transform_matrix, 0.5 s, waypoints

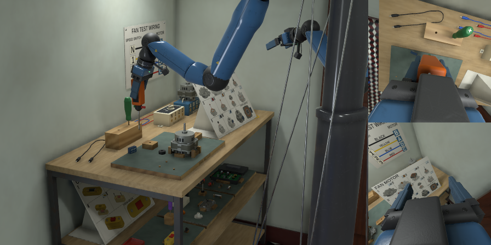R 496 -214 404, 91 0 -42, -1 -100 0, 94. L 551 455 245, 24 19 -95, 61 -79 0, 46. Base. Camera -1265 1230 713, 84 -46 -29, -48 -88 0
right matrix: 0.419 -0.005 0.908 0.496 -0.004 -1.000 -0.004 -0.214 0.908 -0.002 -0.419 0.404; gripper: 0.094
left matrix: 0.757 0.609 0.238 0.551 0.580 -0.793 0.187 0.455 0.302 -0.003 -0.953 0.245; gripper: 0.046
base: 0.000 0.000 0.000

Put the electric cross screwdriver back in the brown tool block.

right matrix: 0.418 -0.005 0.908 0.495 -0.004 -1.000 -0.004 -0.214 0.908 -0.002 -0.418 0.403
left matrix: 0.770 0.586 0.252 0.649 0.557 -0.810 0.182 0.505 0.311 0.000 -0.950 0.246; gripper: 0.036
